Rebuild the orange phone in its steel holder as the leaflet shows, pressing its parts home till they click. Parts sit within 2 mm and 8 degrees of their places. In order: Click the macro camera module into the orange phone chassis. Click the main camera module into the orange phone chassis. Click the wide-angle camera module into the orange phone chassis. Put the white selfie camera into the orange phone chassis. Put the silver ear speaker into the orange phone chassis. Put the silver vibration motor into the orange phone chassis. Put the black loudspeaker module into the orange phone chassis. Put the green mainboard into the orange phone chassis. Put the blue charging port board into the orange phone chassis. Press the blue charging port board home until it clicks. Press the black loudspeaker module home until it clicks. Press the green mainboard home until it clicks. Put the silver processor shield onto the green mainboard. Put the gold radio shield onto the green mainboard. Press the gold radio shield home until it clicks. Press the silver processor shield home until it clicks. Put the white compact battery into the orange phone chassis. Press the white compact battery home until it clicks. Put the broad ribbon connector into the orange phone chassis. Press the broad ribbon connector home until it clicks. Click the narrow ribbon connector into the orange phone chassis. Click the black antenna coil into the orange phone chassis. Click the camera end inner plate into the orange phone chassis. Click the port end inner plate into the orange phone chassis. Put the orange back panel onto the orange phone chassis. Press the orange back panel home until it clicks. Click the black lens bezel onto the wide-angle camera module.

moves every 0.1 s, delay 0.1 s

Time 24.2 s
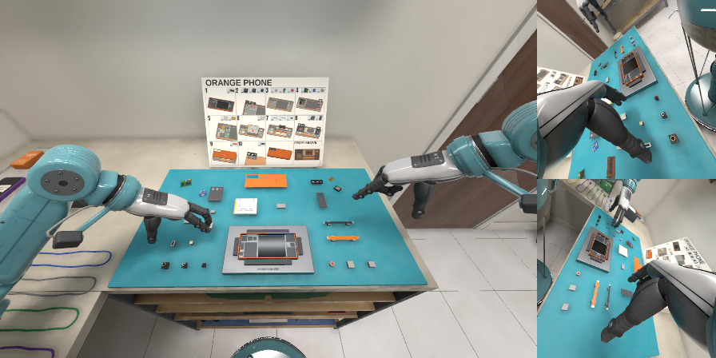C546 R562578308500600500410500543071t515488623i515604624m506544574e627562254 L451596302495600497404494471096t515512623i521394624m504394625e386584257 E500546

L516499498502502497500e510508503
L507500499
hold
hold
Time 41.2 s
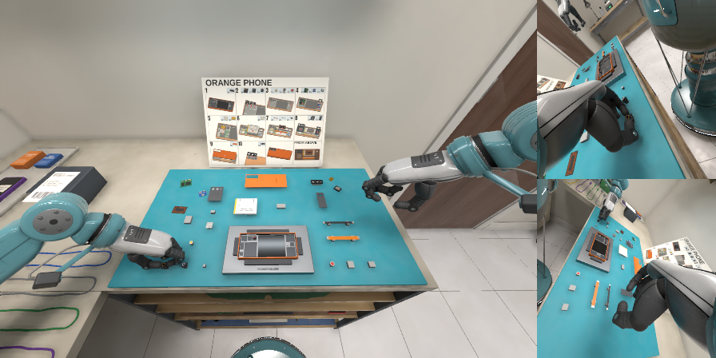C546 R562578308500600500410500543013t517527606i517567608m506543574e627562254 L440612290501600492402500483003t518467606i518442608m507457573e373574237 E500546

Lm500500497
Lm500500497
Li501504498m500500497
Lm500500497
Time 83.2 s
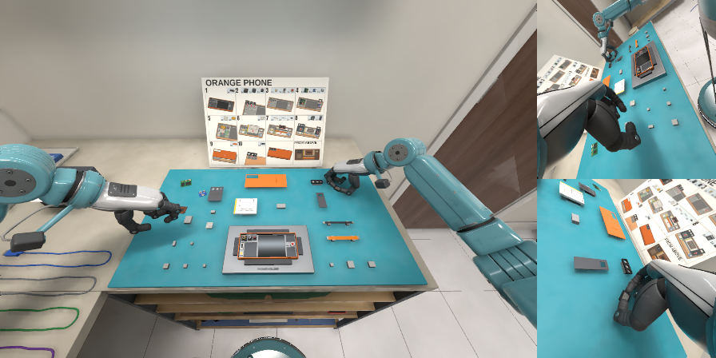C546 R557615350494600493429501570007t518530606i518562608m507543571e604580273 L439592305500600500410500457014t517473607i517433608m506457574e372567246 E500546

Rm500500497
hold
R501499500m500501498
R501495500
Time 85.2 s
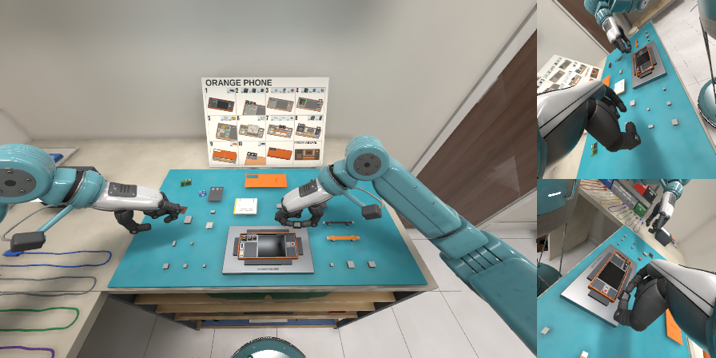C546 R515602306502600491400502503008t518531606i518562608m507544567e593584279 L439592305500600500410500457014t517473607i517433608m506457574e372567246 E500546

R494518493500495501500
hold
R499502500
hold
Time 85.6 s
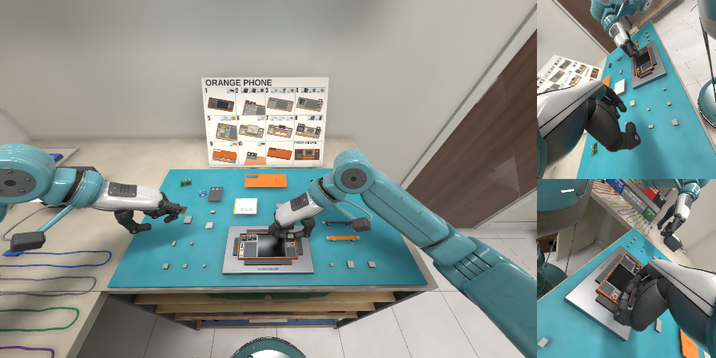C546 R514606304501600491400501499008t518531606i518562608m507544567e593586277 L439592305500600500410500457014t517473607i517433608m506457574e372567246 E500546

R500500500
R501501500
R501504501
R501505501
hold
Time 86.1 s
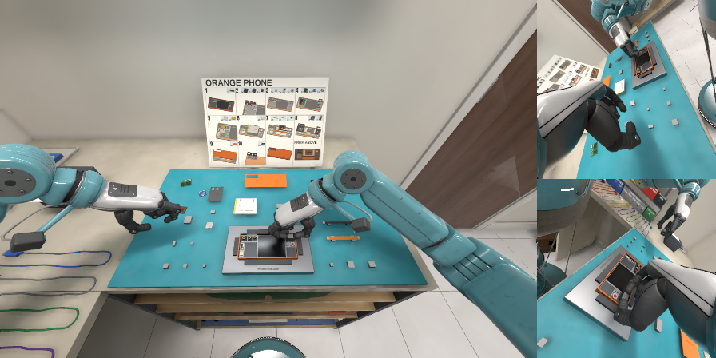C546 R514607305501600491400501499008t518531606i518562608m507544567e593586277 L439592305500600500410500457014t517473607i517433608m506457574e372567246 E500546

R500501500
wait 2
Rt500501500i501498499
Rt500499500i500499500
Ri500501500
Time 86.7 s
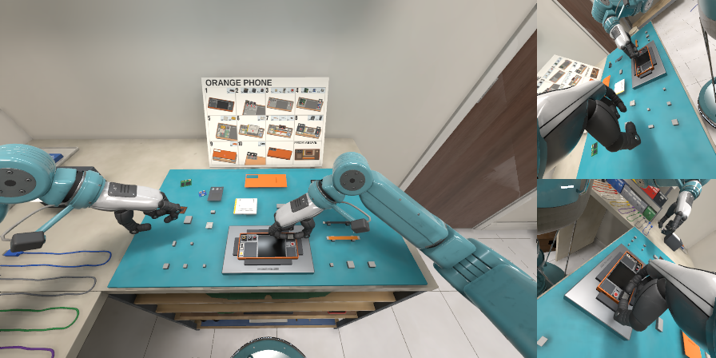C546 R514608305501600491400501499008t518531606i518562608m507544567e593586277 L439592305500600500410500457014t517473607i517433608m506457574e372567246 E500546

Rt500498500i500502500
Rt500497500i500503500
Rt500497500i500504500
hold
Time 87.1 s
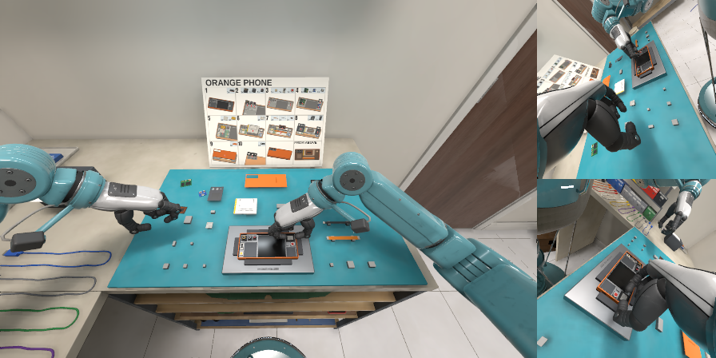C546 R514608305501600491400501499010t518529606i518564608m507544567e593586277 L439592305500600500410500457014t517473607i517433608m506457574e372567246 E500546

Rm500500501
Rm500499504
Rm500499505
hold
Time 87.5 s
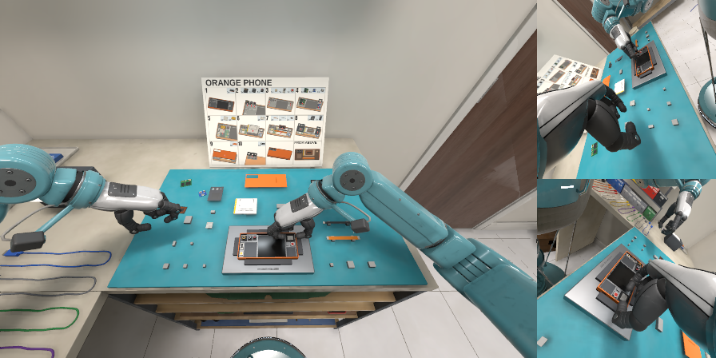C546 R514608305501600491400501499014t518527606i518567608m507544569e593586277 L439592305500600500410500457014t517473607i517433608m506457574e372567246 E500546

hold
R502488500500502500500 L498503509499493500500t499505500i499495500
R507478500501505500500 L497505519499486500500
R523477500502509500500m500500501 L496505524499483499500
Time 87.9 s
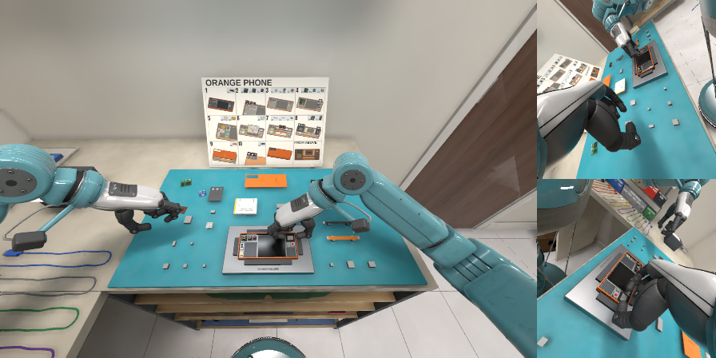C546 R514606305501600491400501500013t518527606i518567608m507543572e593586277 L438592306500600500411500454015t517474607i517432608m506457574e372568246 E500546

R539481500502511500500m500500502 L496505525499482499500t500502500
R548486500502512500500 L496505525499482499500
R550489500502512500500 L496506525500482500500
R550491500502512500500 L496506525500482500500
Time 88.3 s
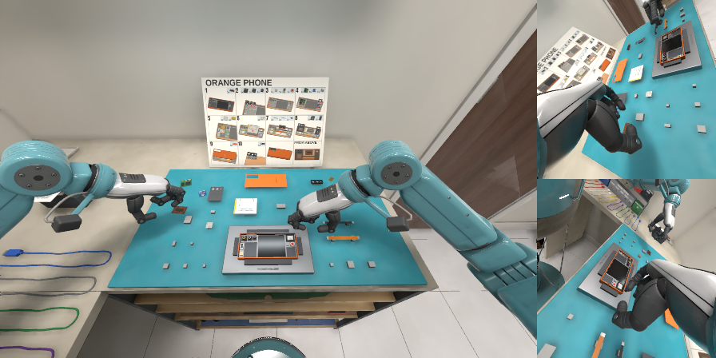C546 R531597305500600495401500517013t518527606i518567608m506543574e610579268 L436595318502600498428500431021t517478607i516428608m506457574e376572251 E500546

R550491500502512499500 L496506525500481500500
R549491500502512499500 L496506525499481499500
R546492500502511499500 L496506525500482499500
R537493500502509499500 L496506525500482499500
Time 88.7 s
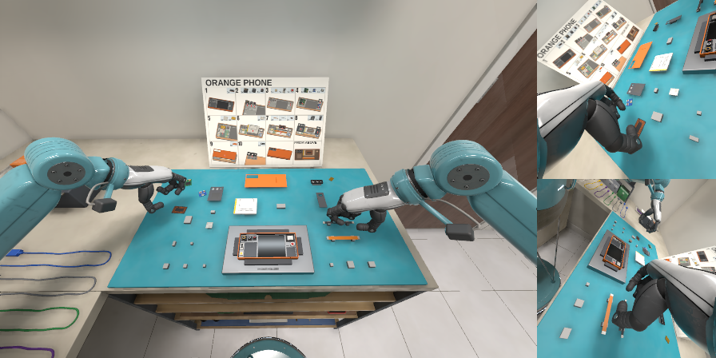C546 R549594305499600498405500532013t518527606i518567608m506543574e622572256 L435597327503600497447499415021t517478607i516428608m506457574e379575255 E500546

R526495500501506499500e515484478 L495506525500482500500
R514498500500503500500 L495506525500482500500
R505500500500501500500 L496506525500482499500
L496506525500482499500
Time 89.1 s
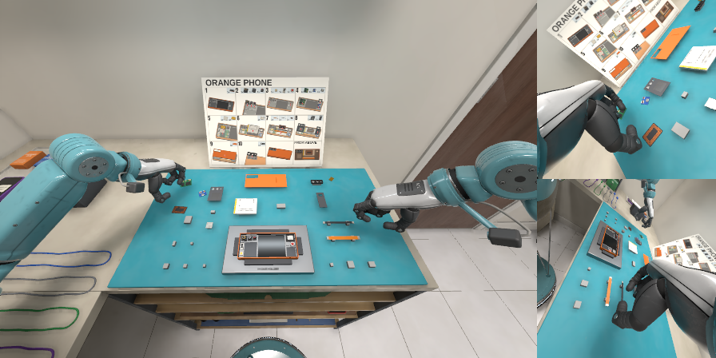C546 R561591305500600500409500541013t518527606i518567608m506543574e629565246 L433599338505600497471499404021t517478607i516428608m506457574e384578261 E500546

L496506525500482499500
L496506524500482499500
L496507524500482499500
L496510522501482500500
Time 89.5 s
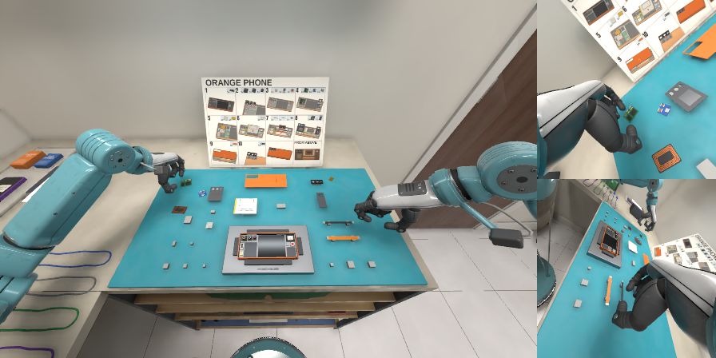C546 R561592305500600500409500541013t518527606i518567608m506543574e629565246 L432602348508600498497498400021t517478607i516428608m506457574e390581268 E500546

L497515519501482500500
L498518514500485499500
L498518509500489499500
L499512504501494500500
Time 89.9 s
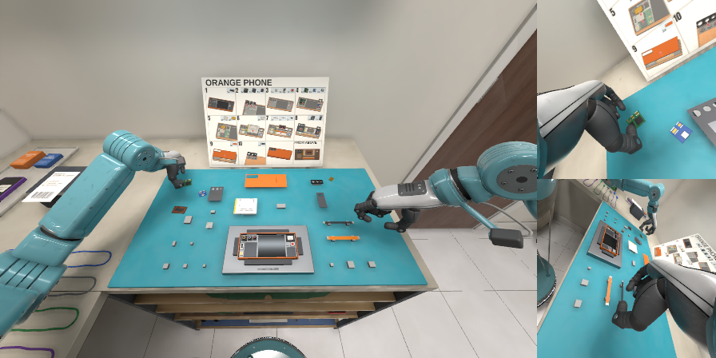C546 R561592305500600500409500541013t518527606i518567608m506543574e629565246 L430608356509600500522498402021t517478607i516428608m506457574e397584272 E500546

hold
hold
hold
L500505500
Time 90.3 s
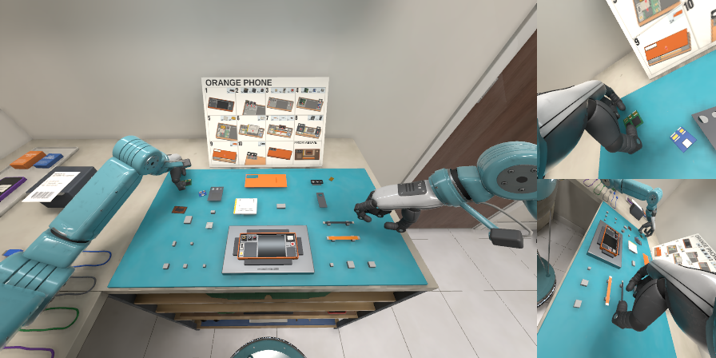C546 R561592305500600500409500541013t518527606i518567608m506543574e629565246 L430611357509600502527499404021t517478607i516428608m506457574e399585272 E500546

L500509500500500501500
L500511499
L500509500
L500506500
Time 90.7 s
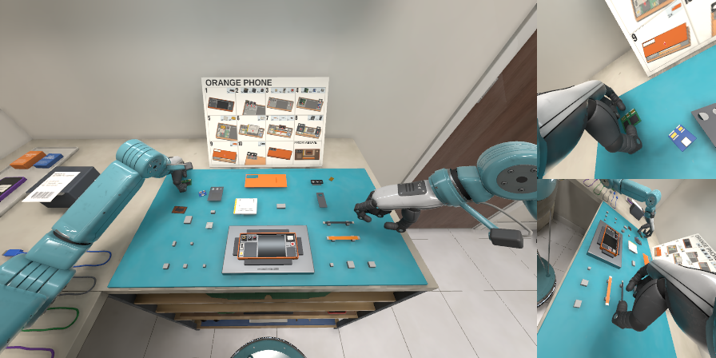C546 R561592305500600500409500541013t518527606i518567608m506543574e629565246 L430614357508600502527499404021t517478607i517428608m506457574e399586271 E500546

hold
L500502499499500500500i500499500
Lt500497500i500502500
Lt501495500i501505500
hold
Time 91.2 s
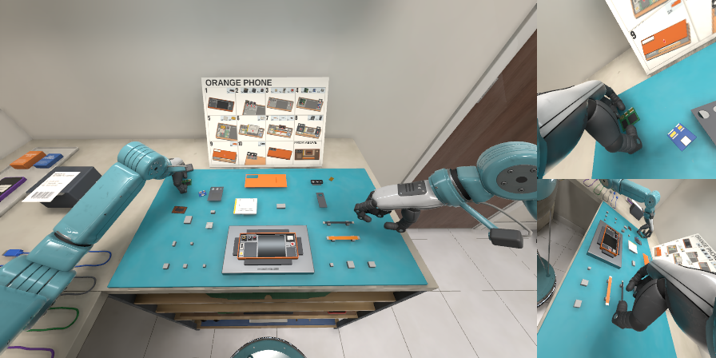C546 R561592305500600500409500541013t518527606i518567608m506543574e629565246 L430615357508600502527499404020t517478606i517428607m506457574e399586271 E500546

L500502500i501504501
Li500504501
Lt500498500i500505500
Li500502500
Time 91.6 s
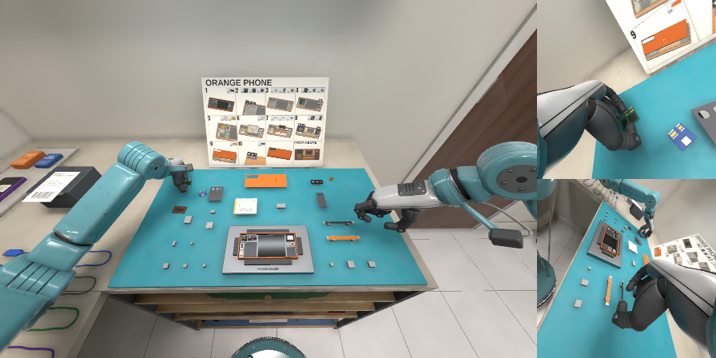C546 R561592305500600500409500541013t518527606i518567608m506543574e629565246 L430615358508600502527499404014t517474607i518433608m506457574e399586271 E500546

Lt500500499
Lt500499499i500502499m500500497
Lt500497499i500504499
Lm500500497
Lm500500497
Lm500500497
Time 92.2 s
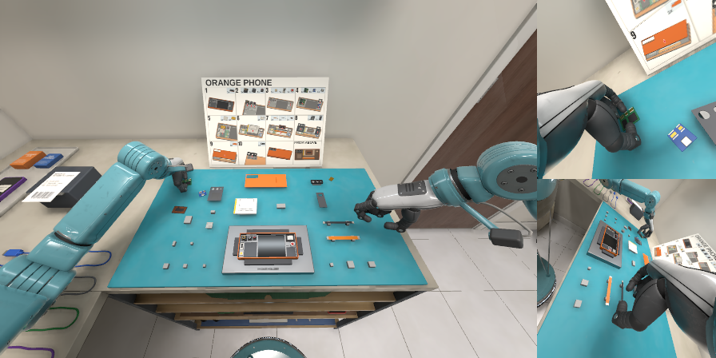C546 R561592305500600500409500541013t518527606i518567608m506543574e629565246 L430614358508600502527499404014t517474607i517434608m506457570e399586271 E500546

L500502499i501504499m500500497
L500498499
L500493499m500499498
L500483500500504500500
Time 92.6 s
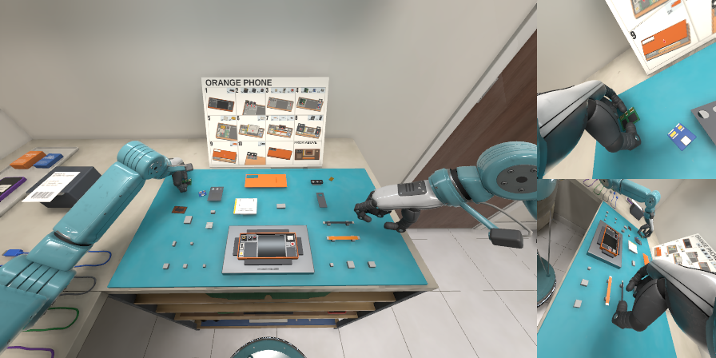C546 R561592305500600500409500541013t518527606i518567608m506543574e629565246 L430614357508600501527499404014t517474607i518434608m506457568e399586271 E500546

L500475500500509500500
L501468499500514500500
L504467496500517500500
L511473490500519500500
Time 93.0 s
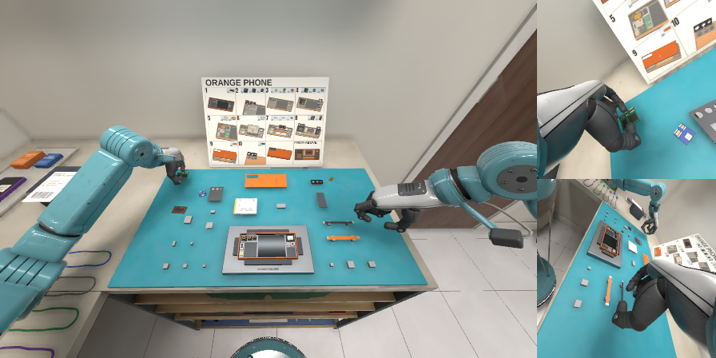C546 R561592305500600500409500541013t518527606i518567608m506543574e629565246 L430603357508600500513499401015t517474607i518434608m506456566e397582273 E500546

L519482482500519500500
L523491477500519499500
L525498475499519499500
L526500475499519500500
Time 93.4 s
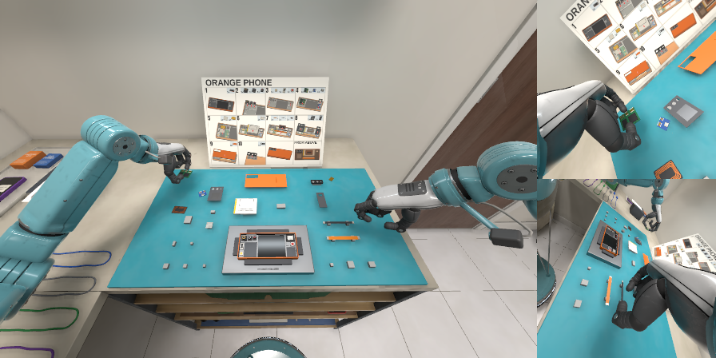C546 R561592305500600500409500541013t518527606i518567608m506543574e629565246 L438596349508600498485499401015t517474607i518434608m506456566e394580272 E500546

L526501475499519500500
L526500475500519500500
L526500475500519500500
L526500474499519499500
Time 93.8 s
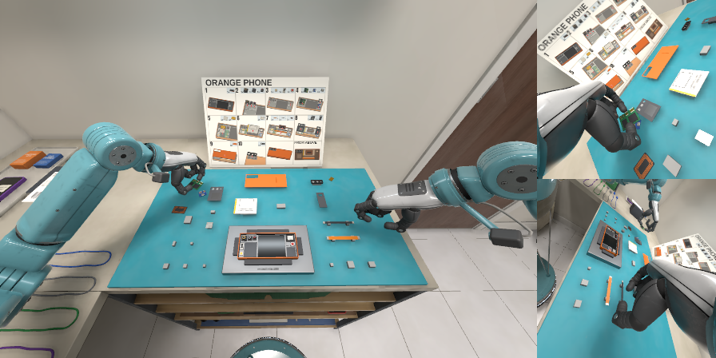C546 R561592305500600500409500541013t518527606i518567608m506543574e629565246 L449596338507600496458499409015t517474607i518434608m506456566e393581270 E500546

L526500474499519499500
L526500475500519500500
L526500475500519500500
L526500475499519500500
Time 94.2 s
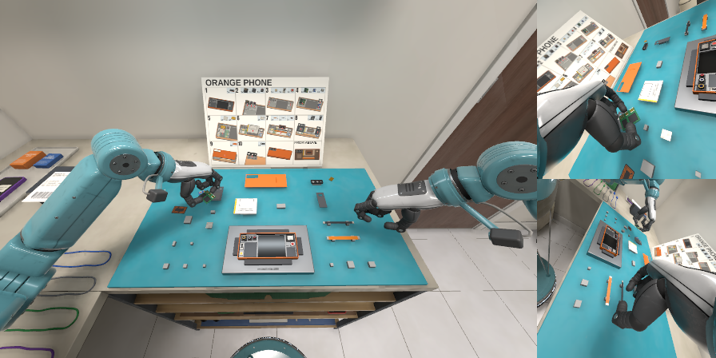C546 R561592305500600500409500541013t518527606i518567608m506543574e629565246 L460596327505600494434499424015t517474607i518434608m506456566e394582270 E500546

L526500475499519500500
L526500475500519499500
L526500475500519499500
L526500475500519500500
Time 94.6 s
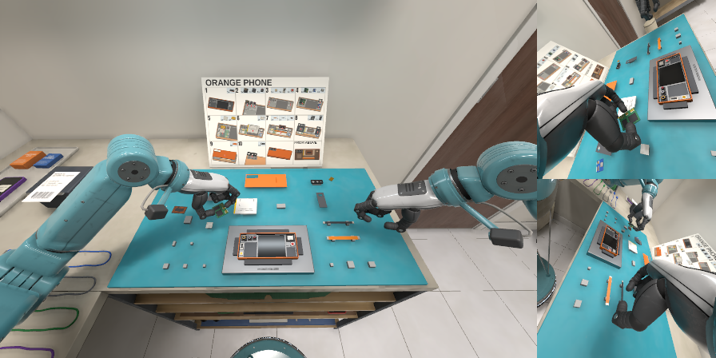C546 R561592305500600500409500541013t518527606i518567608m506543574e629565246 L471596316504600493416499446015t517474607i518434608m506456566e397583272 E500546

L526500475500519500500
L526500474499519500500
L525502475499519500500
L523509478500519500500
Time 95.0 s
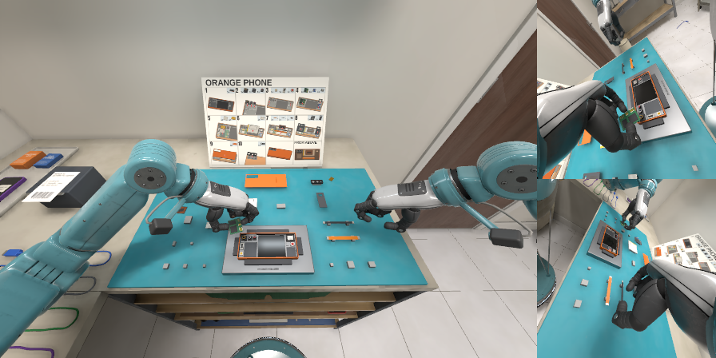C546 R561592305500600500409500541013t518527606i518567608m506543574e629565246 L482597305501600492404499471015t517474607i518434608m506456566e403585276 E500546

L519517481500518500500
L513522487500515499500
L508522492500511499500
L504514496499506500500
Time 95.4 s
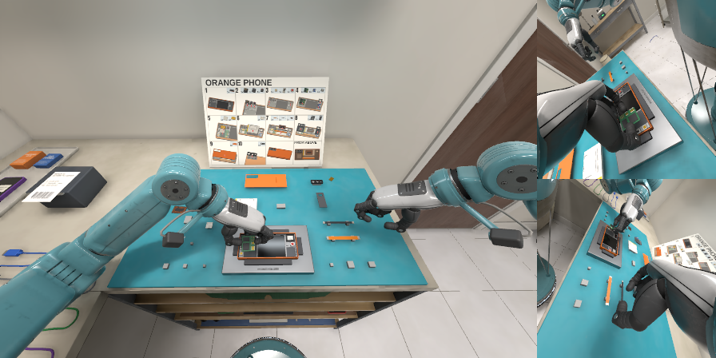C546 R561592305500600500409500541013t518527606i518567608m506543574e629565246 L489605298499600492400499496015t517474607i518434608m506456566e408589276 E500546

L501505499
L500500500500501500500
hold
hold
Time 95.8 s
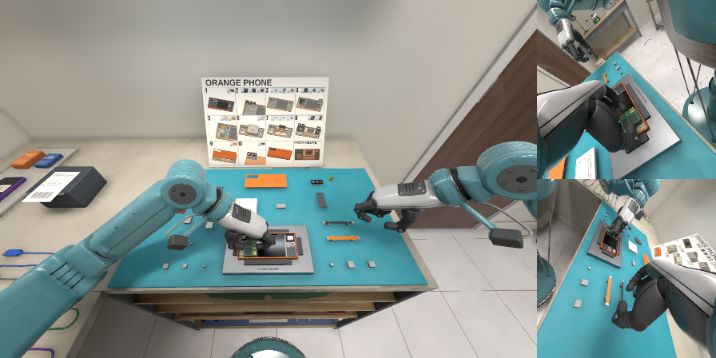C546 R561592305500600500409500541013t518527606i518567608m506543574e629565246 L490606298499600491400499499015t517474607i518434608m506456566e409589276 E500546

L499502501500499500500
L499504502500498500500
L499505501
L500504500
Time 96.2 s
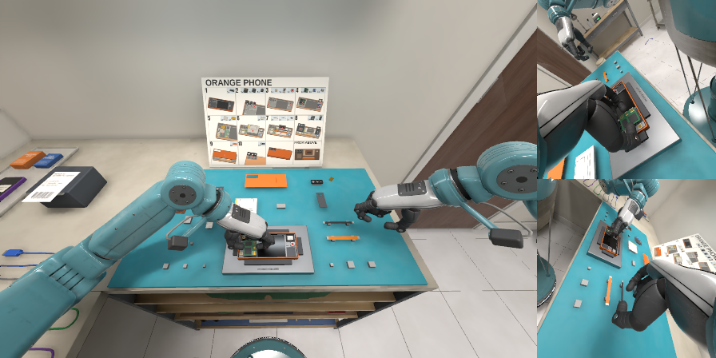C546 R561592305500600500409500541013t518527606i518567608m506543574e629565246 L489607298499600491400499497015t517474607i518434608m506456566e408589275 E500546

L500502500
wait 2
Lt500499499i500502499
Lt499500500i500501500
Lt500501500i500499500
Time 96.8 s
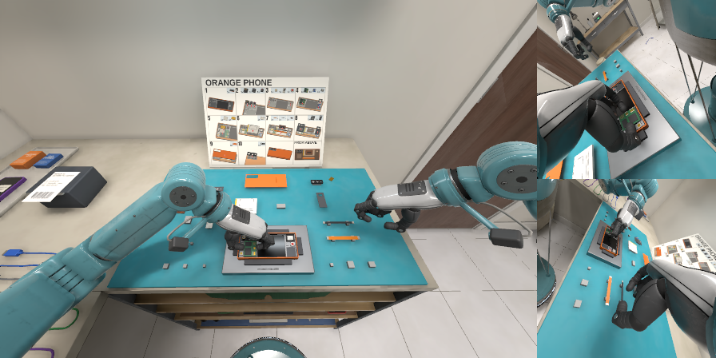C546 R561592305500600500409500541013t518527606i518567608m506543574e629565246 L489608298499600491400499497015t517474607i518434608m506456566e408590275 E500546

Lt500502500i500498500
Lt500503500i500497500
Lt500503500i500495500m500501503
Li499497500m500501505
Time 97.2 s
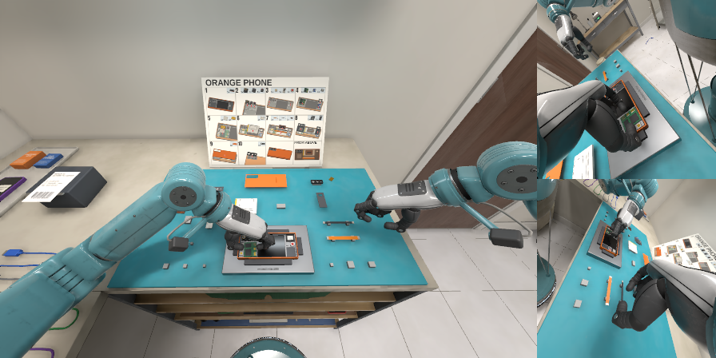C546 R561592305500600500409500541013t518527606i518567608m506543574e629565246 L489608298499600491400499497018t517476607i518431608m506456566e408590275 E500546

Lm500501505
Lm500500503
hold
hold
